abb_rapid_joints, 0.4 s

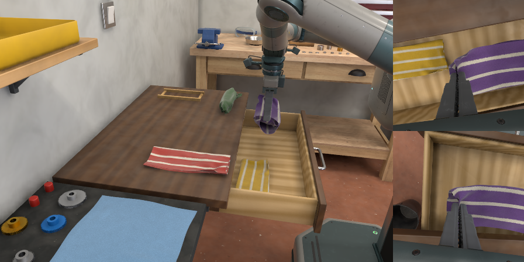R joints 84 55 -80 131 -88 91 -103, 460 -237 863, 0 9 -100, 2 100 9, 3. L joints 117 9 -119 116 106 -54 94, 466 -32 863, 0 -7 -100, -3 -100 7, 3. Torso joints 595. Base. Camera 492 1058 1333, 19 -88 -45, -98 -21 1
T_ROB_R: MoveAbsJ [83.9,55.4,-79.9,130.8,-88.2,91.2,-103.4], vmax, fine, tool0;
T_ROB_R: g_MoveTo 2.8;
T_ROB_L: MoveAbsJ [117.4,9.1,-118.9,116.2,106.2,-54.3,93.9], vmax, fine, tool0;
T_ROB_L: g_MoveTo 2.6;
Set_torso [594.9];
Set_base [0.0,0.0,0.0];

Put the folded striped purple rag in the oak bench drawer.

T_ROB_R: MoveAbsJ [78.9,55.3,-81.6,131.4,-95.6,89.4,-104.6], vmax, fine, tool0;
T_ROB_R: g_MoveTo 1.2;
T_ROB_L: MoveAbsJ [115.0,6.3,-122.8,117.4,98.8,-50.5,101.3], vmax, fine, tool0;
T_ROB_L: g_MoveTo 1.8;
Set_base [0.2,-0.2,0.0];
